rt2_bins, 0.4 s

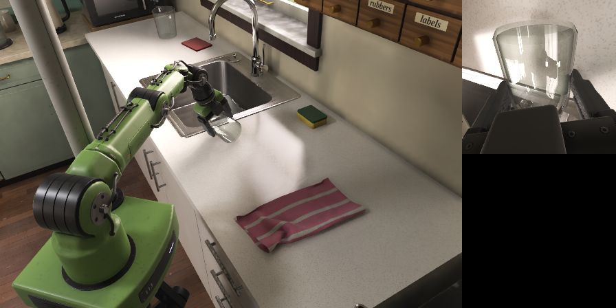R 61 646 39, 17 32 -93, -46 -81 -36, 83. Camera 469 -362 755, -28 74 -62, 95 29 -7

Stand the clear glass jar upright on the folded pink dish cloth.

0 136 120 158 136 135 125 55
